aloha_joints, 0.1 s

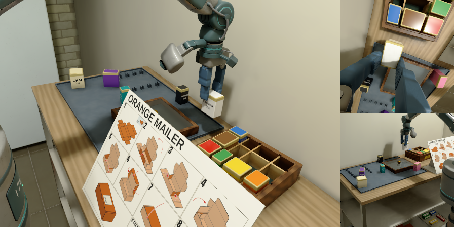R joints -7 55 67 0 58 -95, 723 92 172, 0 0 -100, -98 -22 0, 37. Torso joints 258. Base. Camera 282 -563 565, 38 77 -51, 91 -42 4
[-0.130, 0.957, 1.163, 0.005, 1.019, -1.663, 0.41, 0.258, 0.000, 0.000, 0.000]

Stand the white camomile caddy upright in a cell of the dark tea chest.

[-0.056, 0.999, 1.075, -0.006, 1.059, -1.757, 0.30, 0.258, 0.000, 0.000, 0.000]
